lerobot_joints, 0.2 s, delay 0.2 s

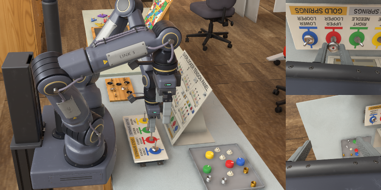R joints -50 -16 -38 90 -31 106 6, 301 -351 1269, 0 0 -100, 0 100 0, 110. L joints -22 38 17 119 -40 44 69, 330 14 957, 0 1 -100, 1 100 1, 29. Torso joints 578. Base. Camera 118 -1280 1839, 12 87 -49, 99 -12 1
{"right_j1.pos": -50.1, "right_j2.pos": -16.1, "right_j3.pos": -38.2, "right_j4.pos": 89.9, "right_j5.pos": -30.6, "right_j6.pos": 105.6, "right_j7.pos": 5.7, "right_grip.pos": 100, "left_j1.pos": -22.3, "left_j2.pos": 38.4, "left_j3.pos": 16.6, "left_j4.pos": 118.7, "left_j5.pos": -39.6, "left_j6.pos": 44.5, "left_j7.pos": 69.4, "left_grip.pos": 27, "t1.pos": 577.6, "forward.pos": 0.0, "left.pos": 0.0, "turn_left.pos": 0.0}

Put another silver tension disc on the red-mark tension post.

{"right_j1.pos": -50.1, "right_j2.pos": -16.1, "right_j3.pos": -38.2, "right_j4.pos": 89.9, "right_j5.pos": -30.6, "right_j6.pos": 105.6, "right_j7.pos": 5.7, "right_grip.pos": 100, "left_j1.pos": -22.3, "left_j2.pos": 38.5, "left_j3.pos": 16.3, "left_j4.pos": 119.1, "left_j5.pos": -39.9, "left_j6.pos": 43.9, "left_j7.pos": 69.6, "left_grip.pos": 19, "t1.pos": 577.6, "forward.pos": 0.0, "left.pos": 0.0, "turn_left.pos": 0.0}
